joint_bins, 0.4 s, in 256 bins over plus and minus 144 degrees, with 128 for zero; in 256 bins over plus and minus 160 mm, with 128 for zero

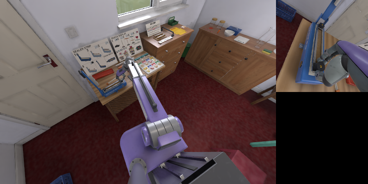R joints 8 83 151 37 -84 -94, 675 25 88, 1 -1 -100, 14 99 -1, 22, tips 14 29 121, 24 65 123, 7 66 123, -8 29 69, -17 31 61. Torso joints 664. Base. Camera 20 141 831, 49 -23 -84, -43 -90 0

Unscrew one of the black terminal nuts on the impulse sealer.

125 129 179 121 110 102 15 127 126 129 129 131 129 128 130 129 127 128 128 128 128 127 128 128 128 128
